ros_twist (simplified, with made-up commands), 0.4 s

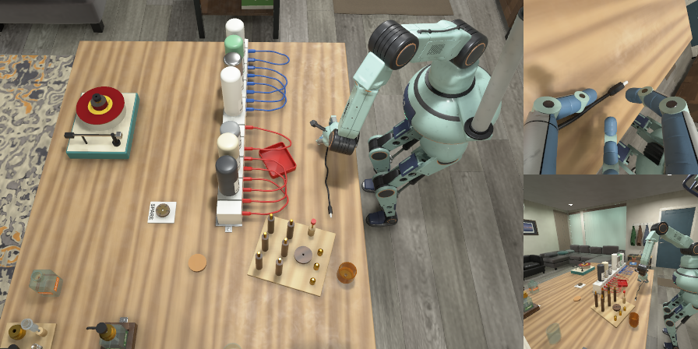R 356 105 41, 0 -67 -74, -87 -37 34, 43, tips 0 -29 147, 26 15 146, -25 14 147. Base. Camera 608 1108 1469, 0 -50 -87, -100 0 0

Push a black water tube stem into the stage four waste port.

twist: {linear: {x: 0.009, y: -0.027, z: -0.041}, angular: {x: 0.00, y: -0.01, z: 0.02}}
gripper: {position: 0.028}
thumb: {thumb_x: 0.000, thumb_y: 0.016, thumb_z: 0.000}
index: {index_x: -0.011, index_y: -0.006, index_z: 0.000}
middle: {middle_x: 0.015, middle_y: -0.009, middle_z: 0.000}
cmd_vel: {linear: {x: 0.000, y: 0.000}, angular: {z: 0.000}}
